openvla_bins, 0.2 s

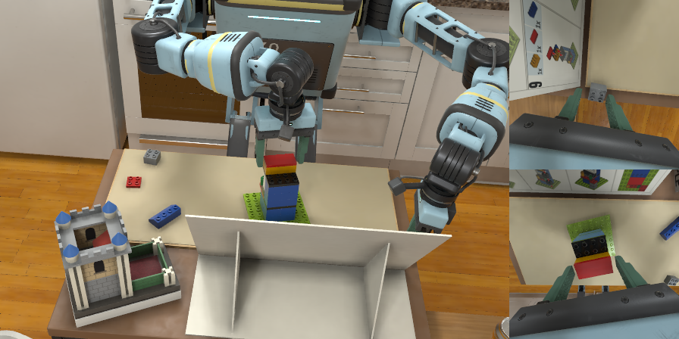R 52 -23 1255, -6 74 67, -98 8 -18, 75. L 318 147 1242, -22 77 59, 19 -56 80, 44. Base. Camera 956, 5 -76 -65

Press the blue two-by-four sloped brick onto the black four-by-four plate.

128 124 125 128 128 128 173 128 128 128 128 128 128 103 128 128 128
